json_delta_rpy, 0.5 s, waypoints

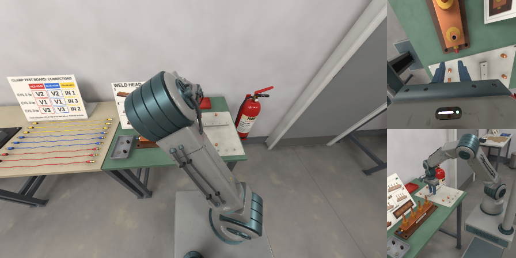R 481 130 135, 0 -1 -100, 99 -14 0, 30. Base. Head -2 50. Camera 1 147 678, 65 -3 -76, -4 -100 0

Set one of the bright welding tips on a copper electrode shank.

{"arm": {"position": {"x": -18.4, "y": -56.1, "z": -46.5}, "rotation": {"roll": 0.2, "pitch": 0.4, "yaw": 63.2}}, "head": {"pan": 0.1, "tilt": 0.0}}
